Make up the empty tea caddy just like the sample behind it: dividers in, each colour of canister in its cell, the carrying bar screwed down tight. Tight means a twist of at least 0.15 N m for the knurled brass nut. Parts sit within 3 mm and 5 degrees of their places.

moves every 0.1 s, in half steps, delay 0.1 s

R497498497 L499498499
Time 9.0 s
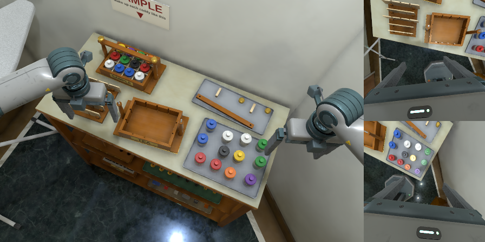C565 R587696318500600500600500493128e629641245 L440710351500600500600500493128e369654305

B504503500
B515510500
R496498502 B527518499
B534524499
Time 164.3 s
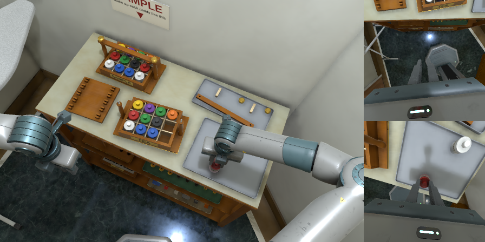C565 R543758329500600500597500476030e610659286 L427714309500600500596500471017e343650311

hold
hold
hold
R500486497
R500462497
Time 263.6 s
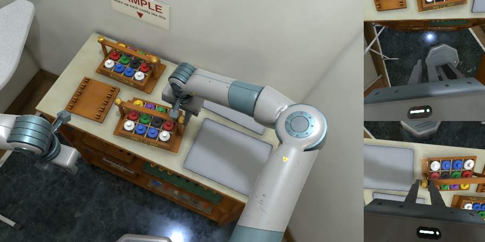C565 R510739363500600500407500538033e573645312 L427714309500600500596500471017e343650311

R501498499500368500500
R500498497500368500500
R499498499500368500500
R500498497500368500500e507524504
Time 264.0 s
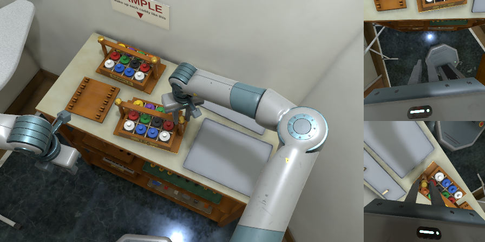C565 R510738363500600500408500461033e575649312 L427714309500600500596500471017e343650311

R500500497500368500500
R501498499500368500500
R503500497500368500500e504524504
R501498499500368500500
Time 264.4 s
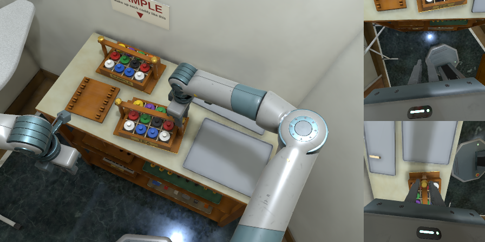C565 R510739363500600500462500407033e577653313 L427714309500600500596500471017e343650311

R500498497500368500500
R500498497500368500500e502520504
R500498497500368500500
R501498499500368500500
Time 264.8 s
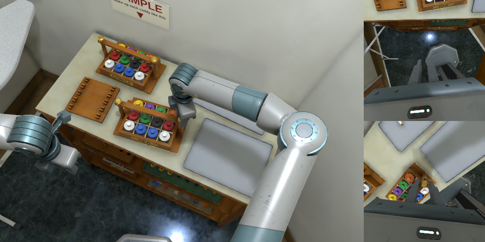C565 R510738363500600500538500408033e578656313 L427714309500600500596500471017e343650311

R500498497500368500500e503518503
R501500499500378500500
R501498499500414500500
hold
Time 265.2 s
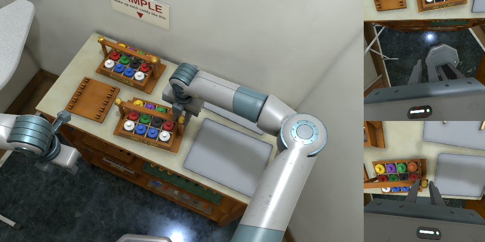C565 R510738363500600500591500459033e579659313 L427714310500600500596500471017e343650311

hold
R500498497
hold
R500498497500500500467
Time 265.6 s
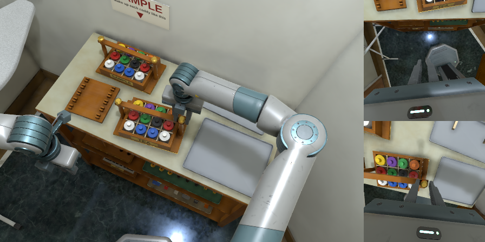C565 R510738363500600500595500470033e579660313 L427714309500600500596500471017e343650311

hold
hold
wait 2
R500498497500526500500
R500498497500566500500
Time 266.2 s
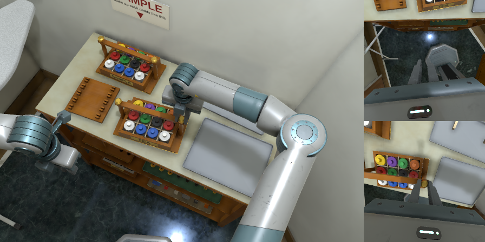C565 R510738363500600500595500470023e579660313 L427714309500600500596500471017e343650311

R500498497500602500500e494488500
R500498497500620500500
R500498497500626500500
R500498497500626500500e490484502
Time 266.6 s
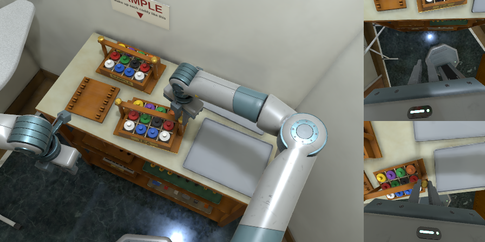C565 R510739363500600500570500428023e578658313 L427714309500600500596500471017e343650311

R500498497500626500500
R500498497500626500500
R501498499500628500500
R501498499500628500500e487480502
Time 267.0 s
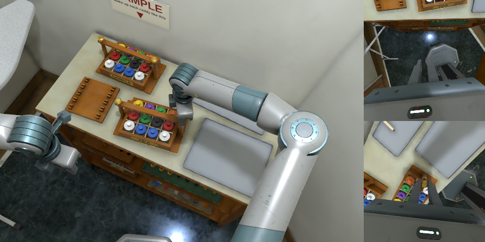C565 R510739363500600500502500400023e577655313 L427714309500600500596500471017e343650311

R501498499500628500500
R501498499500626500500
R501498499500626500500
R501498499500628500500
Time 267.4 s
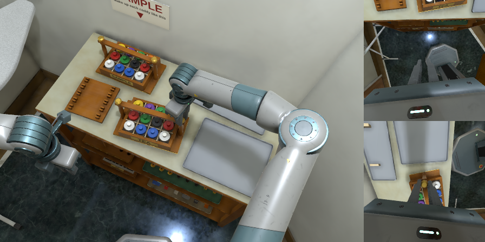C565 R510739363500600500433500426023e576651313 L427714309500600500596500471017e343650311

R501498499500628500500e486478500
R501498499500628500500
R501498499500626500500
R501498499500626500500
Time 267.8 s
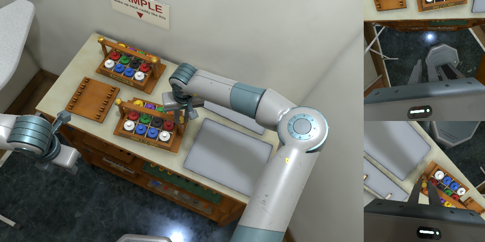C565 R510739363500600500400500492023e575648312 L427714309500600500596500471017e343650311

R501498499500616500500e484478499
R501498499500600500500
R501498499500580500500
R501498499500564500500
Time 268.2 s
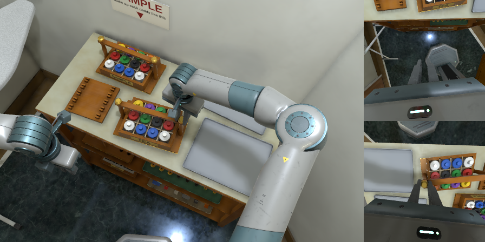C565 R510739363500600500418500557023e573644312 L427714309500600500596500471017e343650311

R501498499500544500500
hold
hold
hold
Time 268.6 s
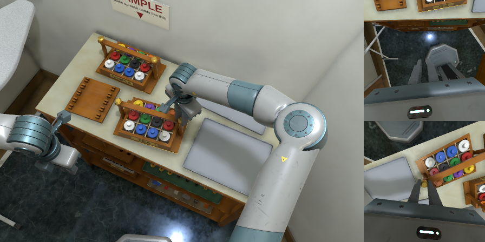C565 R510739363500600500438500578023e572642312 L427714309500600500596500471017e343650311

hold
R501498499500502500510
R501494499500500500500
R501474496
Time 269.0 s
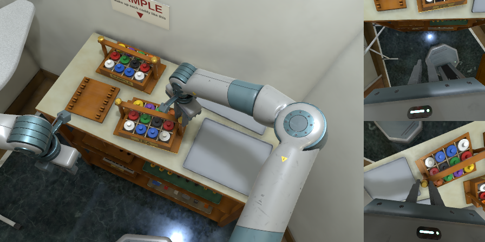C565 R510739363500600500439500579033e572642311 L427714310500600500596500471017e343650311

R504448490
R513424469
R526412444
R538412423
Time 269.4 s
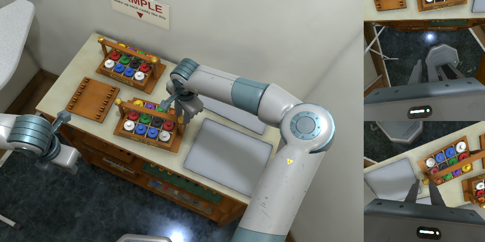C565 R511730361500600500439500579033e573639309 L427714310500600500596500471017e343650311

R543418411e558448434
R547426404
R547432401
R546440403499500499500
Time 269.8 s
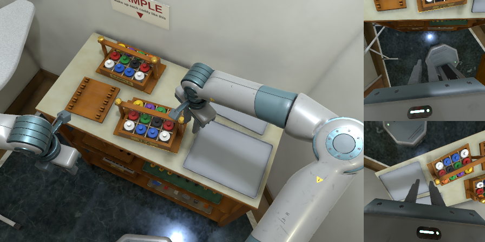C565 R519716346500600501439499579033e584629297 L427714309500600500596500471017e343650311

R543450411
R535468429
R526488447
R513498469
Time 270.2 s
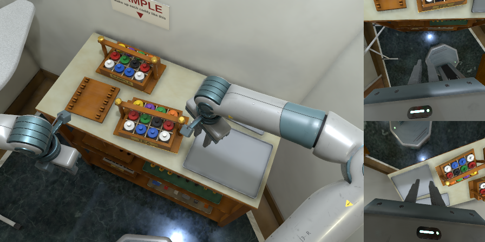C565 R525709332500600501439499579033e594625285 L427714309500600500596500471017e342650311

hold
hold
hold
hold
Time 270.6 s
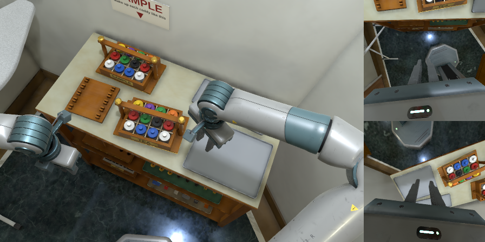C565 R527709330500600500439500579033e596625283 L427714310500600500596500471017e343650311

hold
hold
hold
hold
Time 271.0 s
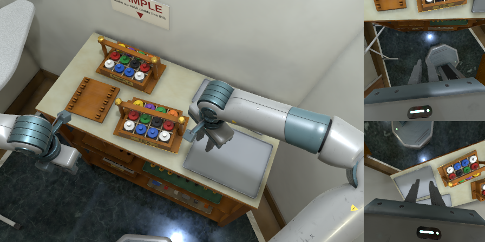C565 R527709329500600500439500579033e596625283 L427714309500600500596500471017e343650311

hold
hold
hold
hold
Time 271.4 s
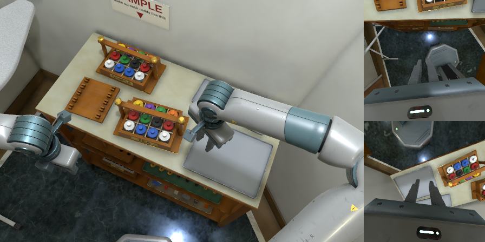C565 R527709330500600500439500579033e596625283 L427714309500600500596500471017e343650311

done
